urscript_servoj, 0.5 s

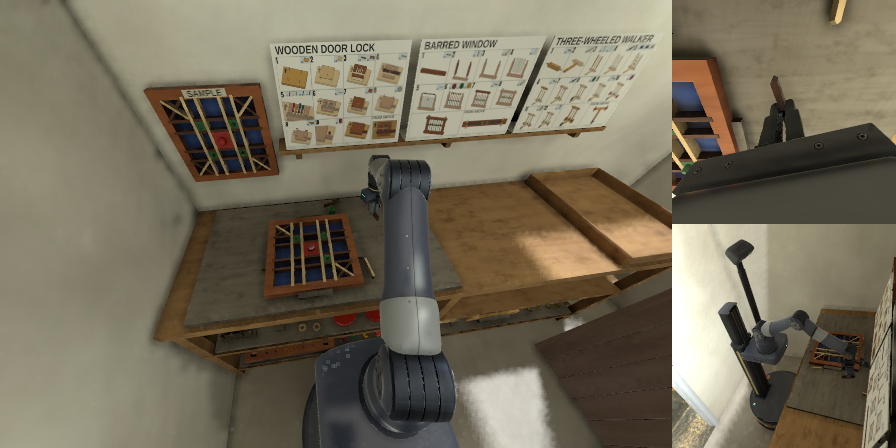R joints 10 66 45 -1 70 -27, 668 -115 97, -3 -1 -100, 29 -96 1, 7. Torso joints 545. Base. Head -8 48. Camera 20 142 769, 66 -10 -74, -15 -99 0
servoj([0.1814, 1.1597, 0.7902, -0.0194, 1.2136, -0.4669])
rq_move(238)
set_torso([0.545])
set_base([0.000, 0.000, 0.0000])
set_head([-0.1476, 0.8365])

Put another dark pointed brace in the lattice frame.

servoj([-0.0657, 1.1493, 0.8222, -0.0600, 1.2415, -0.6343])
rq_move(254)
set_base([0.000, 0.000, -0.0001])
